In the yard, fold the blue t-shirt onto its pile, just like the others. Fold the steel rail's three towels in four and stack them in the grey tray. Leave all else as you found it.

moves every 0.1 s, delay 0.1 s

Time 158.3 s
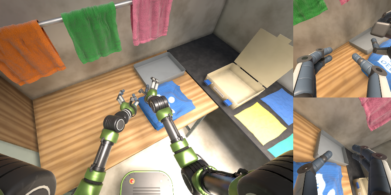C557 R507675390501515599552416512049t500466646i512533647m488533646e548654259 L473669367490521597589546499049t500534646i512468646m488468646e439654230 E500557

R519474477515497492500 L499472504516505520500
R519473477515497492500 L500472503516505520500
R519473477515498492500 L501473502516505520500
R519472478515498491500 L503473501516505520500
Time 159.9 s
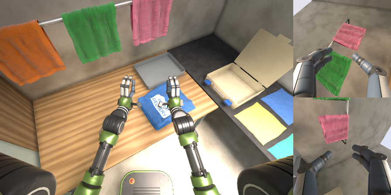C557 R531638365487459590513409460049t500466646i512533647m488533646e559653224 L481636365523457588524590538049t500534646i512468646m488468646e437653228 E500557

R507487491 L506492494506501509500
hold
hold
L500499499
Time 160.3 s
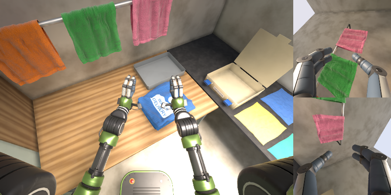C557 R533633362485454588508411455049t500466646i512533647m488533646e559652221 L483634363528454584515589543049t500534646i512468646m488468646e437653227 E500557

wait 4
L499500499
hold
hold
hold
R500500499
R500504499e500504500 L500503499e500504500
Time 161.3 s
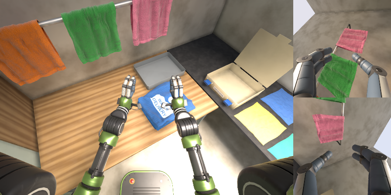C557 R533633362485454588508411455049t500466646i512533647m488533646e559652221 L482634363528454584515589544049t500534646i512468646m488468646e437653227 E500557

R500511499e500511500 L500510499e500511500
R500520499e500519500 L500520499e500519500
R500528499e500525500 L500528499e500525499
R500532499e500528500 L500532499e500528499
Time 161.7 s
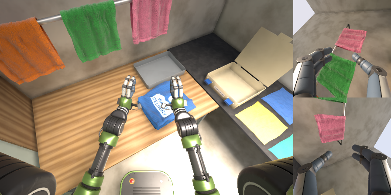C557 R533634362485454588508411455049t500466646i512533647m488533646e559651221 L482634363528454584515589544049t500534646i512468646m488468646e437652227 E500557

R500532499e500529500 L500532499e500529499
R500529499e500529500 L500530499e500529500
R500528499e500529500 L500528499e500529500
R500528499e500529500 L500528499e500529500
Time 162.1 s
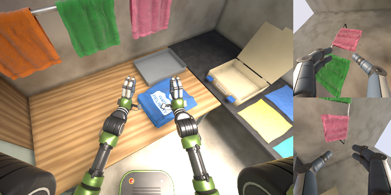C557 R533635362485454588508411455049t500466646i512533647m488533646e559651221 L482635363528454584515589544049t500534646i512468646m488468646e437652227 E500557

R500528499e500529500 L500528499e500529500
R500527499e500529500 L500527499e500529500
R500522499e500529501 L500522499e500529500
Re500521501 L500514499e500521500
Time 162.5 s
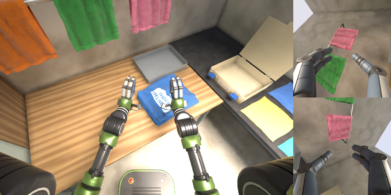C557 R533635362485454588508411455049t500466646i512533647m488533646e559651221 L482635363528454584515589544049t500534646i512468646m488468646e437652227 E500557

L500506499
R500501499
hold
hold
